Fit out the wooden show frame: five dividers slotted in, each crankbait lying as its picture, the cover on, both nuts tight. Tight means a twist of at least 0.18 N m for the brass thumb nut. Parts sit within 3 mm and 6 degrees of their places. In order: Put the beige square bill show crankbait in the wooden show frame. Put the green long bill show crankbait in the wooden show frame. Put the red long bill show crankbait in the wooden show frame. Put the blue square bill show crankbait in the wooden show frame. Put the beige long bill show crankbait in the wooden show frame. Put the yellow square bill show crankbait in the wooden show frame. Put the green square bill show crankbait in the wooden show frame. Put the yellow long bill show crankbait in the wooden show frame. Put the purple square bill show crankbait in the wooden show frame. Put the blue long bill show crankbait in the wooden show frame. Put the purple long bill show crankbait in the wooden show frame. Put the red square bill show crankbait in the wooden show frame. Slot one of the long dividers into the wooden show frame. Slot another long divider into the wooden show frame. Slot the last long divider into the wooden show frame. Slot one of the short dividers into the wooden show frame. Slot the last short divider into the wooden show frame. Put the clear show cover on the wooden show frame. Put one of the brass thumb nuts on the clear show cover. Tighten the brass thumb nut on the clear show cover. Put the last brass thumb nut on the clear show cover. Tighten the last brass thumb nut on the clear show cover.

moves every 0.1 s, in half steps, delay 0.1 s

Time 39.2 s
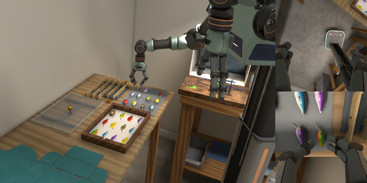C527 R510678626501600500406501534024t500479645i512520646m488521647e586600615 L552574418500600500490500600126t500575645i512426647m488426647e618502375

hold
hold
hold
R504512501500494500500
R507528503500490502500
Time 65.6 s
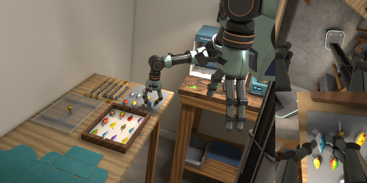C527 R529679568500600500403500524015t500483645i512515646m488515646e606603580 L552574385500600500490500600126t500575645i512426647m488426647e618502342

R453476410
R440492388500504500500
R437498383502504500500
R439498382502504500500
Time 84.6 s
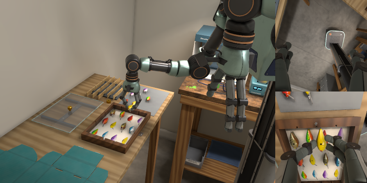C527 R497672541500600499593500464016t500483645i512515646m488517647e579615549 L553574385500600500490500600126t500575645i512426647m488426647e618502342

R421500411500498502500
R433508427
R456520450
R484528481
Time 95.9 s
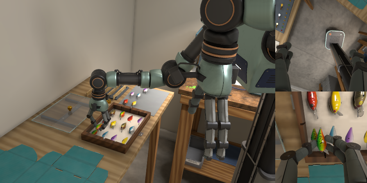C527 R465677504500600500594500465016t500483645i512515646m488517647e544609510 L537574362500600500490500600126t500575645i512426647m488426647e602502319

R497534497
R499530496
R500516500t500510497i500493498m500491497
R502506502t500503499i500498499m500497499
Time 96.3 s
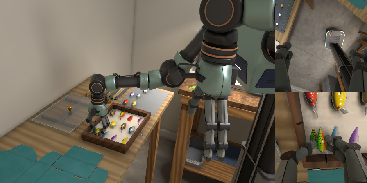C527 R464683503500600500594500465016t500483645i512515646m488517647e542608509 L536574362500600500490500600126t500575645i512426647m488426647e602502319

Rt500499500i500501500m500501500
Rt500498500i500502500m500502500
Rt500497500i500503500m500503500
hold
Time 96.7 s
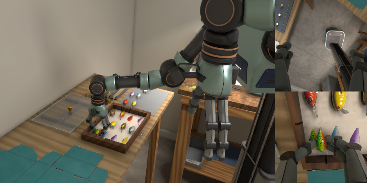C527 R464683503500600500594500465020t500481646i512517646m488519647e542608509 L537574362500600500490500600126t500575645i512426647m488426647e602502319

hold
Rt500498500
R500498502500498502500
R502496502502496510500t500497500
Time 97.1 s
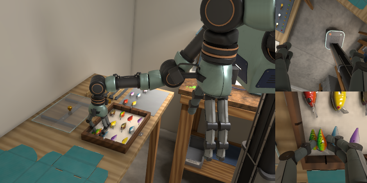C527 R464683503500600500594500465022t500480645i512519646m488520647e542608509 L537574362500600500490500600126t500575645i512426647m488426647e602502319

R504494501504492518500
R508490500508486529500m500501500
R510486498511480539500t500501500i500501500
R512486497511480543500t500501500i500502500
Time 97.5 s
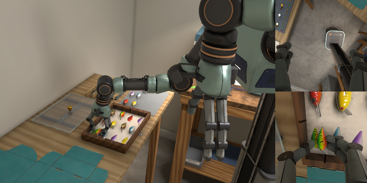C527 R464682503483599503595517473025t500477645i512519646m488521647e551613508 L536574362500600500490500600126t500575645i512426647m488426647e602502319

R512486497511480541500
R506488501509484533500
R500492502505490523500
R495498503503494512500
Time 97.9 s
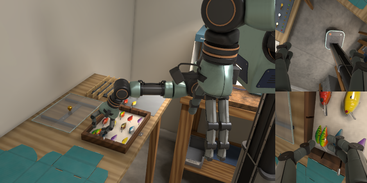C527 R465679503457590506589544487025t500478645i512520646m488521647e568618507 L537574362500600500490500600126t500575645i512426647m488426647e602502319

R489500506
R486500509500500502500
R488500509
R489500506
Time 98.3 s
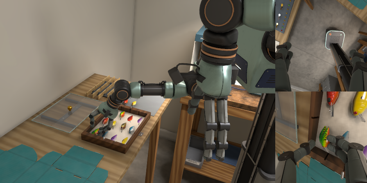C527 R462679504453588506587547489025t500478645i512520646m488521647e569618508 L536574362500600500490500600126t500575645i512426647m488426647e602502319

R491500506
R495500505
R498498502
R506490499499500496500
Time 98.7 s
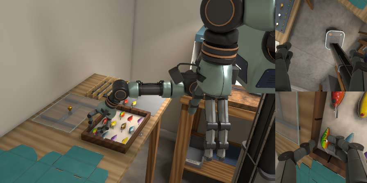C527 R461679505453588506587547489025t500478645i512520646m488521647e567618509 L537574362500600500490500600126t500575645i512426647m488426647e602502319

R510484498498500490500
R507474496495500479500
R506466499495500470500
R504470499496500472500
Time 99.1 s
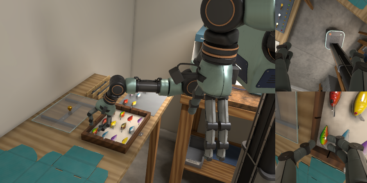C527 R462675504463593504592537488025t500478645i512520646m488521647e564617509 L537574362500600500490500600126t500575645i512426647m488426647e602502319

R502478500497500478500
hold
R502494502499500496500
hold
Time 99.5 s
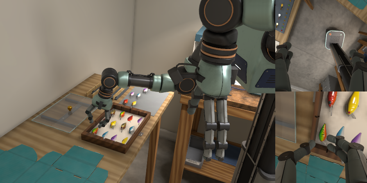C527 R462672503476597503596524488025t500478645i512520646m488521647e556615509 L536574362500600500490500600126t500575645i512426647m488426647e602502319

hold
R506498509500510500500i500501500m500498499
R512498518500522500500i500500501m500499499
R519500529498538498500
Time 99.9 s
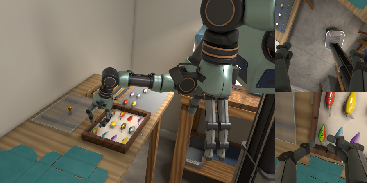C527 R463672504476597504596524483025t500478645i512521646m488521647e556615509 L537574362500600500490500600126t500575645i512426647m488426647e602502319

R526498541497552497500
R532498554495570495500i500499500
R541498563495584495500
R542500569497590495500
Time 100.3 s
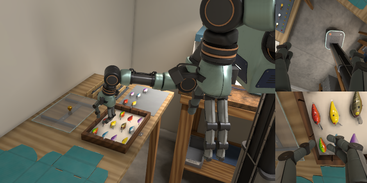C527 R469672514482598510580520443025t500478645i512521647m488520646e558615513 L537574362500600500490500600126t500575645i512426647m488426647e602502319

R542500571495594495500
R543498572493598497500
R545498574493598497500
R545498572494596499500
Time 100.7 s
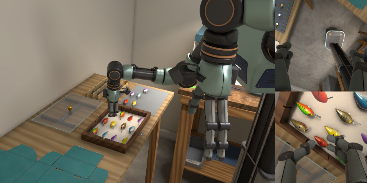C527 R478672529495599515524516404025t500478645i512520647m488520646e560615524 L537574362500600500490500600126t500575645i512426647m488426647e602502319

R545498574494598501500
R545498572492596502500
R545498572492598502500
R545498572495596503500
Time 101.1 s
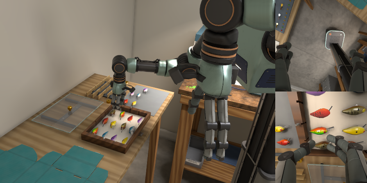C527 R487672545504599510454510412025t500478645i512520647m488520646e564611539 L537574362500600500490500600126t500575645i512426647m488426647e602502319

R545498572495594505500
R545498572497596507500
R545498572498596509500
R544498568498594509500
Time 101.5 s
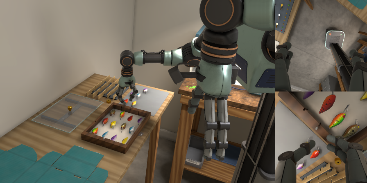C527 R496672561504600504407505463025t500478645i512520647m488520646e571603556 L537574362500600500490500600126t500575645i512426647m488426647e602502319

R543500564499588506500
R537504555499576504500
R527512539499556504500
R517526523501534504500
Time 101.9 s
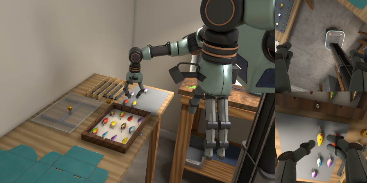C527 R504673574501600501403501522025t500478645i512520647m488520646e579592569 L537574362500600500490500600126t500575645i512426647m488426647e602502319

R508534508500514502500
R504524501
hold
hold
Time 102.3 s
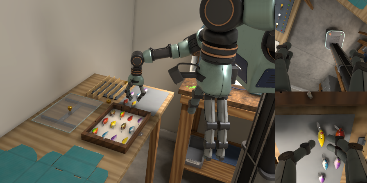C527 R505678576500600501406500533025t500478645i512520647m488520646e580593568 L536574362500600500490500600126t500575645i512426647m488426647e602502319

hold
R502514500500496500500
R500530500498494500500
R500530500
R502518500500498500500
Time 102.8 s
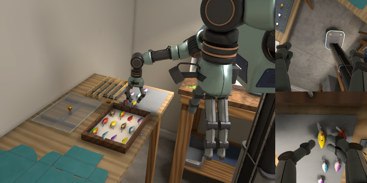C527 R505682576500600500405500531025t500478645i512520647m488520646e579595566 L537574362500600500490500600126t500575645i512426647m488426647e602502319

R502508500
hold
hold
Rt500504500i500495499m500497500
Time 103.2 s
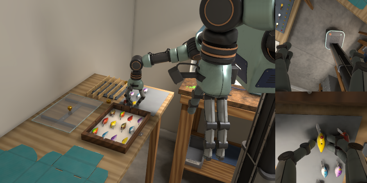C527 R505684576500600500405500530025t500478645i512520647m488520646e578597564 L537574362500600500490500600126t500575645i512426647m488426647e602502319

Rm500496500
Rt500504500i500495500
Rt500504500i500496500m500496500
Rt500504500i500496500m500496500
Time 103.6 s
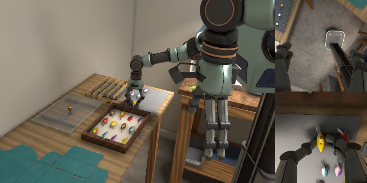C527 R505684576500600500405500530018t500482645i512516646m488517646e578597564 L537574362500600500490500600126t500575645i512426647m488426647e602502319

Rt500499500i500501500m500496500
Rt500499500m500496500
Rt500503499i500497499m500499500
Rt500510497i500493498m500497499
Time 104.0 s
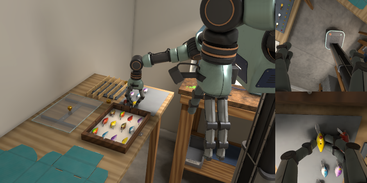C527 R505684576500600500405500530016t500482646i512516647m488514646e578597564 L537574362500600500490500600126t500575645i512426647m488426647e602502319

Rt500511496i500491497m500495497
Rt500508497i500494498
Rt500508497i500493498m500493498
Ri500492498m500494498
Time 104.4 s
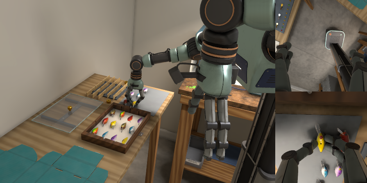C527 R505684576500600500405500530013t500485645i512515646m488514646e578597564 L537574362500600500490500600126t500575645i512426647m488426647e602502319

Rt500509497
Ri500492497
R502496500m500493498
R502476502t500510496m500493497
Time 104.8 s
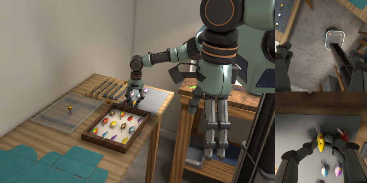C527 R505684576500600500405500530012t500484645i512514647m488514646e578597564 L537574362500600500490500600126t500575645i512426647m488426647e602502319

R501452496i500492497
R497442470
R492444438t500511496i500491497
R487464403
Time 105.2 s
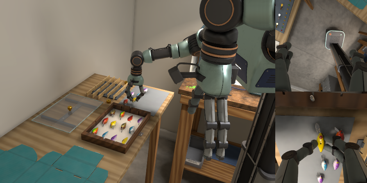C527 R504676573500600500405500530012t500484645i512514646m488513646e580593568 L537574362500600500490500600126t500575645i512426647m488426647e602502319

R483486375t500512495m500493497
R478496364i500490496m500492497
R477498360
R479500359
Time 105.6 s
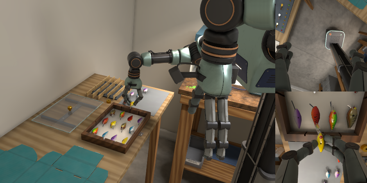C527 R501672549500600500405500530012t500485645i512514647m488513646e580603557 L537574362500600500490500600126t500575645i512426647m488426647e602502319

R480498363
R480498363
R480498363
R481502369
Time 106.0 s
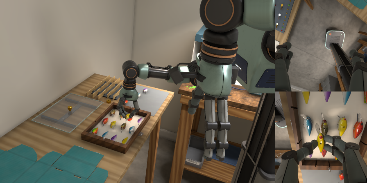C527 R497672519500600500405500530012t500485645i512514646m488513646e576617528 L537574362500600500490500600126t500575645i512426647m488426647e602502319

R482506383
R489520423
R497530466
R501522494
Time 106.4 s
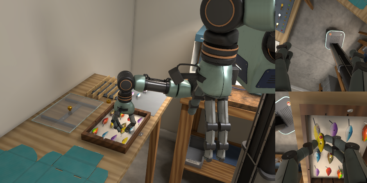C527 R493674494500600500405500530012t500485645i512514646m488513646e573619502 L537574361500600500490500600126t500575645i512426647m488426647e602502319

R502508502
hold
hold
R500510502500502500500
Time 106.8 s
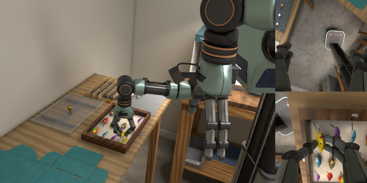C527 R493677493500600500405500530012t500485645i512514646m488513646e573618501 L537574362500600500490500600126t500575645i512426647m488426647e602502319

R501522504500504500500
R501526506
R501524504
R501516504
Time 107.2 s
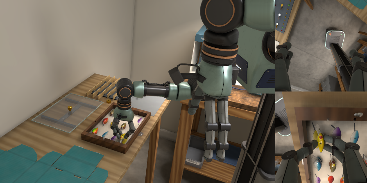C527 R493681493500600500405500532012t500485645i512514646m488513646e572618502 L537574362500600500490500600126t500575645i512426647m488426647e602502319

R500506502t500509496i500492497m500494498
R502502500t500503499i500497499m500498499
Rt500499500i500501500m500501500
Rt500498500i500502500m500502500
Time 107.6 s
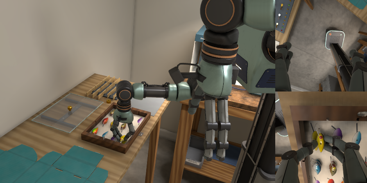C527 R493683493500600500405500532012t500484645i512514646m488513646e572618502 L537574362500600500490500600126t500575645i512426647m488426647e602502319

Rt500497500i500503500m500503500
hold
Ri500502500m500502500
hold
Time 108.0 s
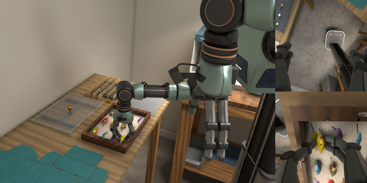C527 R493683493500600500405500532018t500481645i512517647m488516646e572618502 L537574362500600500490500600126t500575645i512426647m488426647e602502319

R502498502498502498500
R501494504496500491500
R499492504494500481500t500499500
R495490503489500470500
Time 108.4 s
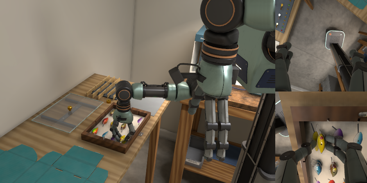C527 R493683493503600499405503532019t500481645i512518647m488517646e570618503 L537574362500600500490500600126t500575645i512426647m488426647e602502319

R493488504485500460500m500501500
R491484504485500458500
R493484506485500460500
R501488504489498470500m500501501
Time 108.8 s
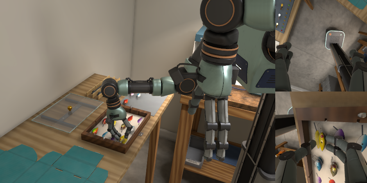C527 R492681493530595490410531530020t500480645i512518647m488518646e553614506 L536574362500600500490500600126t500575645i512426647m488426647e602502319

R506492501492498481500
R512498497496500493500
R516500497
R517502494
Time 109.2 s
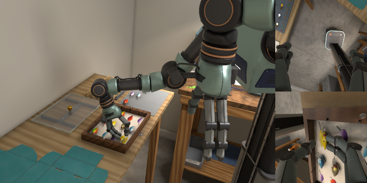C527 R493679493545588485416547527021t500480645i512518647m488519647e544609508 L536574362500600500490500600126t500575645i512426647m488426647e602502319

R515500495
hold
hold
R497492503501500504500
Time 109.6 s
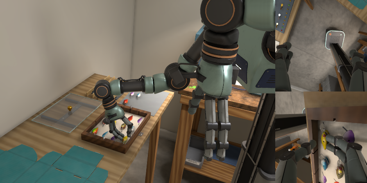C527 R495680492544588485416547528021t500480645i512518647m488519647e547611507 L537574362500600500490500600126t500575645i512426647m488426647e602502319

R493484506502500510500
R495474505507500521500
R499466504510500528500
R502468502510500526500
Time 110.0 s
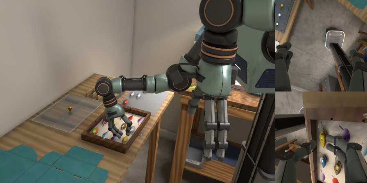C527 R494677493537592487413539529021t500480645i512518647m488519647e551613507 L536574362500600500490500600126t500575645i512426647m488426647e602502319

R500478502508500519500
R500488502504500509500
hold
hold
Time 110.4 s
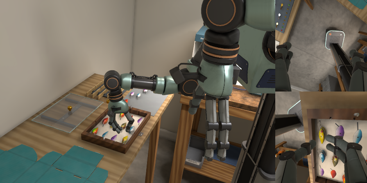C527 R493672493523597493408524530021t500480645i512518647m488519647e559616506 L537574362500600500490500600126t500575645i512426647m488426647e602502319

hold
R507498523500500502500t500497500i500503500m500502500
R514498546501502504500
R522500579501502504500t500498500
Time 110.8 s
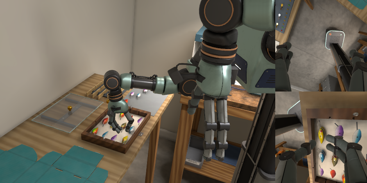C527 R493672494523597493408524530022t500480645i512519647m488519647e560616507 L536574362500600500490500600126t500575645i512426647m488426647e602502319

R527500605501502506500
R531498620501502506500
R535498630501502506500
R534498628502504508500
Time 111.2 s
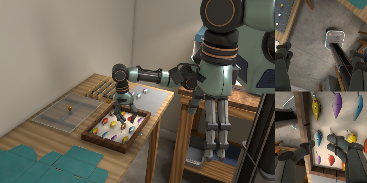C527 R498672515519598494407520532026t500478645i512521647m488521647e567616526 L537574362500600500490500600126t500575645i512426647m488426647e602502319

R535498630504504507500
R534498626503502505500
R534498628503502505500
R535498630504504507500
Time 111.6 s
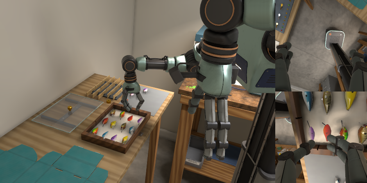C527 R504672543514599495407515534026t500478645i512521647m488521647e575607551 L537574362500600500490500600126t500575645i512426647m488426647e602502319

R533498630502504508500
R534498628502502508500
R534498624504502507500
R534498624503504505500
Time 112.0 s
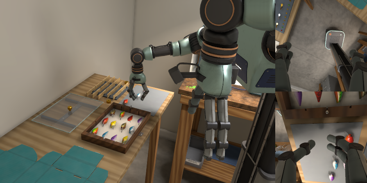C527 R511672571509600496407509537026t500478645i512521647m488521647e581589572 L537574362500600500490500600126t500575645i512426647m488426647e602502319

R534496626503504505500
R534496628504502507500
R534498626504502507500
R531506612504502507500
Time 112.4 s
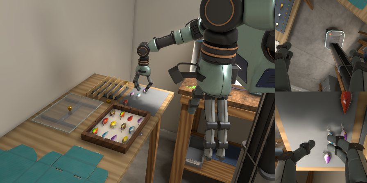C527 R517672598504600498408504539026t500478645i512521647m488521647e582575580 L537574362500600500490500600126t500575645i512426647m488426647e602502319

R525514595503502505500
R519526559
R509532521
R505524503
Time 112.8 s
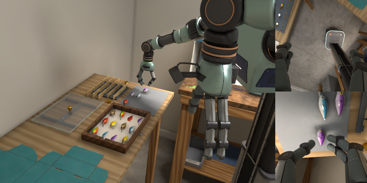C527 R521675619500600499408500540026t500478645i512521647m488521647e578578578 L537574362500600500490500600126t500575645i512426647m488426647e602502319

R502508498
hold
hold
hold
